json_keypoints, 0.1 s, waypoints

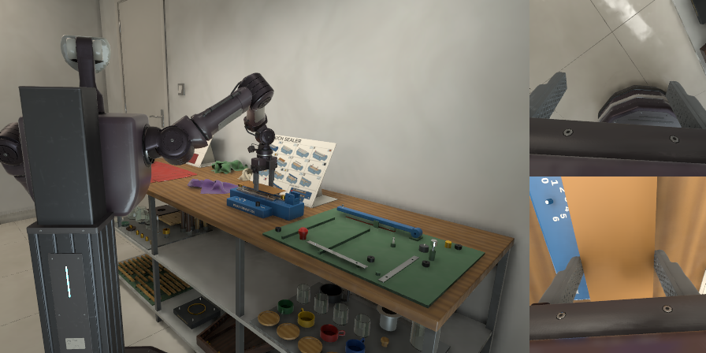R 445 -512 856, 0 1 -100, 67 -74 -1, 77. L 554 185 648, 0 0 -100, 0 -100 0, 110. Base. Camera -967 -420 1237, 97 -7 -23, -6 -100 2
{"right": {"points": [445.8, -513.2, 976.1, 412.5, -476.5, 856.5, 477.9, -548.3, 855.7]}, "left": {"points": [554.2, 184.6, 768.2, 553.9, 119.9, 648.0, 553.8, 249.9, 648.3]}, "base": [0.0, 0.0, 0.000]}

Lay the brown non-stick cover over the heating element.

{"right": {"points": [444.4, -511.9, 968.9, 414.2, -477.9, 848.9, 475.2, -545.9, 849.0]}, "left": {"points": [554.1, 184.8, 768.1, 554.0, 119.9, 648.1, 553.9, 249.9, 648.2]}, "base": [-0.3, -0.1, 0.000]}
